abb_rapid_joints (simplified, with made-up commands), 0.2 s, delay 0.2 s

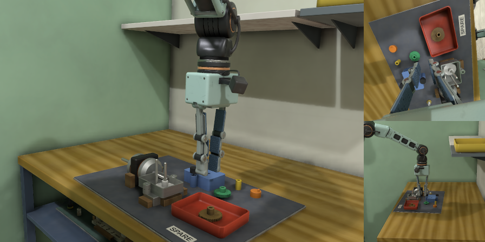R joints 6 37 24 86 -16 61 -67, 572 98 82, -1 0 -100, -100 1 1, 25. Torso joints 302. Base. Camera 95 -313 288, 68 71 -19, 72 -69 3
MoveAbsJ [6.1,37.1,24.1,85.7,-16.4,61.2,-67.5], v10, fine, tool0;
g_MoveTo 25.3;
Set_torso [301.8];
Set_base [0.0,0.0,0.0];

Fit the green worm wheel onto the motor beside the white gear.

MoveAbsJ [6.6,42.3,22.9,81.3,-17.8,59.9,-69.4], v150, fine, tool0;
